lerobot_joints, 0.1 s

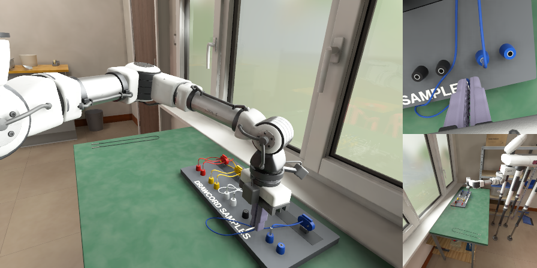R joints -35 91 100 109 -88 -80 -65, 682 -151 62, -1 1 -100, -15 -99 -1, 4. Torso joints 645. Base. Camera 319 -412 452, 55 75 -37, 81 -58 3
{"j1.pos": -35.2, "j2.pos": 91.1, "j3.pos": 100.4, "j4.pos": 109.3, "j5.pos": -88.0, "j6.pos": -80.3, "j7.pos": -65.3, "grip.pos": 3, "t1.pos": 645.2, "forward.pos": 0.0, "left.pos": 0.0, "turn_left.pos": 0.0}

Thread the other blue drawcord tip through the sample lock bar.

{"j1.pos": -31.2, "j2.pos": 90.2, "j3.pos": 100.3, "j4.pos": 98.4, "j5.pos": -88.6, "j6.pos": -79.9, "j7.pos": -60.0, "grip.pos": 0, "t1.pos": 647.8, "forward.pos": 0.0, "left.pos": 0.1, "turn_left.pos": 0.0}
